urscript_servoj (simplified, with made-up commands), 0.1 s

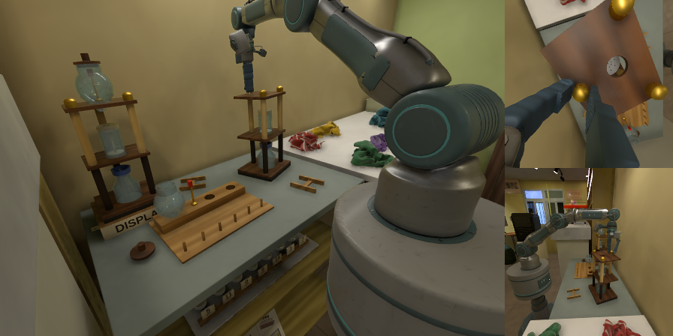R joints -9 50 40 -1 91 -70, 732 106 362, -2 -2 -100, -98 19 1, 26. Torso joints 197. Base. Camera -227 411 453, 87 -27 -41, -32 -95 -6
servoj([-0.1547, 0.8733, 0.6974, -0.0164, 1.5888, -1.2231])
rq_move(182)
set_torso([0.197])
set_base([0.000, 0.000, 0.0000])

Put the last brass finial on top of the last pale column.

servoj([-0.1564, 0.8801, 0.6852, -0.0108, 1.5871, -0.9270])
rq_move(195)
set_base([0.000, 0.000, -0.0001])
